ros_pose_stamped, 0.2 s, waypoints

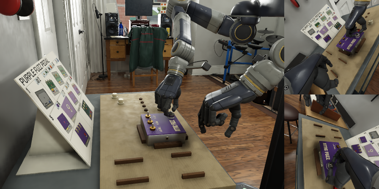R 440 -13 69, -3 -3 -100, 68 73 -4, 13, tips 17 27 107, 18 67 108, 6 43 74, -10 40 66, -22 39 60. L 397 225 131, 2 -1 -100, -91 42 -2, 28, tips 15 -17 124, 15 -76 125, 6 -43 74, -10 -40 66, -21 -39 59. Base. Camera 669 680 405, -17 -93 -34, -99 17 1
right_pose: {position: {x: 0.4397, y: -0.0133, z: 0.0691}, orientation: {x: -0.365, y: -0.931, z: 0.018, w: 0.007}}
right_gripper: {position: 0.0128}
right_thumb: {thumb_x: 0.0172, thumb_y: 0.0273, thumb_z: 0.1065}
right_index: {index_x: 0.0177, index_y: 0.0666, index_z: 0.1075}
right_middle: {middle_x: 0.0063, middle_y: 0.0434, middle_z: 0.0741}
right_ring: {ring_x: -0.0098, ring_y: 0.0401, ring_z: 0.0661}
right_little: {little_x: -0.0215, little_y: 0.0393, little_z: 0.0596}
left_pose: {position: {x: 0.3973, y: 0.2254, z: 0.1314}, orientation: {x: -0.540, y: 0.841, z: -0.010, w: 0.005}}
left_gripper: {position: 0.0276}
left_thumb: {thumb_x: 0.0149, thumb_y: -0.0172, thumb_z: 0.1242}
left_index: {index_x: 0.0148, index_y: -0.0762, index_z: 0.1255}
left_middle: {middle_x: 0.0065, middle_y: -0.0433, middle_z: 0.0744}
left_ring: {ring_x: -0.0096, ring_y: -0.0398, ring_z: 0.0659}
left_little: {little_x: -0.0212, little_y: -0.0387, little_z: 0.0592}
base: {forward: 0.0000, left: 0.0000, turn_left: 0.000}

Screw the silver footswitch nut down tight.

right_pose: {position: {x: 0.4413, y: -0.0113, z: 0.0698}, orientation: {x: -0.179, y: -0.984, z: 0.014, w: 0.003}}
right_gripper: {position: 0.0130}
right_thumb: {thumb_x: 0.0172, thumb_y: 0.0281, thumb_z: 0.1064}
right_index: {index_x: 0.0177, index_y: 0.0652, index_z: 0.1075}
right_middle: {middle_x: 0.0063, middle_y: 0.0435, middle_z: 0.0730}
right_ring: {ring_x: -0.0099, ring_y: 0.0405, ring_z: 0.0649}
right_little: {little_x: -0.0213, little_y: 0.0393, little_z: 0.0596}
left_pose: {position: {x: 0.3971, y: 0.2254, z: 0.1314}, orientation: {x: -0.542, y: 0.840, z: -0.011, w: 0.005}}
left_gripper: {position: 0.0275}
left_thumb: {thumb_x: 0.0150, thumb_y: -0.0178, thumb_z: 0.1244}
left_middle: {middle_x: 0.0065, middle_y: -0.0433, middle_z: 0.0746}
left_ring: {ring_x: -0.0097, ring_y: -0.0398, ring_z: 0.0658}
left_little: {little_x: -0.0210, little_y: -0.0387, little_z: 0.0593}
base: {forward: -0.0008, left: 0.0001, turn_left: 0.000}
